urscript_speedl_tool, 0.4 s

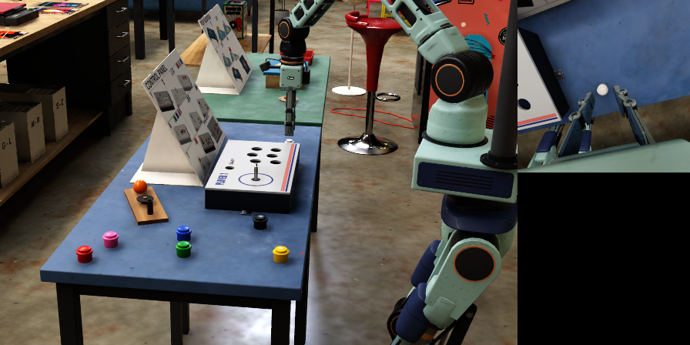R 102 649 2093, 0 100 0, 11 0 99, 44. Base. Camera 1579, 1 36 93, 100 -2 0

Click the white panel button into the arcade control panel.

speedl(in_tool([0.002, -0.005, 0.002, 0.00, 0.00, 0.00]), a=5)
rq_move(174)
set_base([0.000, 0.000, 0.000])
